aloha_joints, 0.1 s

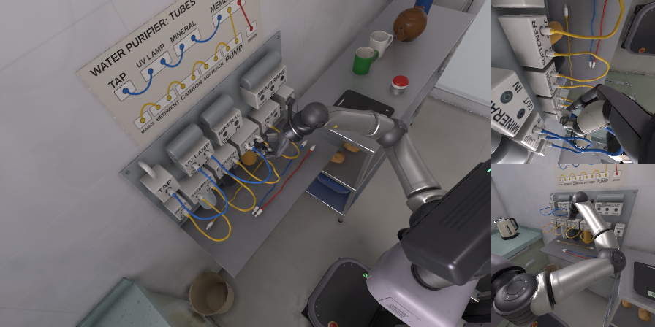R joints 92 44 122 98 95 68 18, 566 -21 1127, 71 70 0, -15 16 -98, 4, tips 13 27 104, 13 48 106, 6 38 52, -9 36 47. Torso joints 668. Base. Camera 211 270 1786, 43 -31 -85, -75 -65 -15
[1.607, 0.773, 2.126, 1.711, 1.654, 1.194, 0.306, 0.05, 0.013, 0.027, 0.104, 0.013, 0.048, 0.106, 0.006, 0.038, 0.052, -0.009, 0.036, 0.047, 0.668, 0.000, 0.000, 0.000]

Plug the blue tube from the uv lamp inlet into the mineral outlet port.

[1.626, 0.660, 2.116, 1.517, 1.625, 1.181, 0.078, 0.00, 0.015, 0.040, 0.099, 0.016, 0.034, 0.100, 0.006, 0.038, 0.052, -0.009, 0.037, 0.047, 0.666, 0.000, 0.000, 0.000]
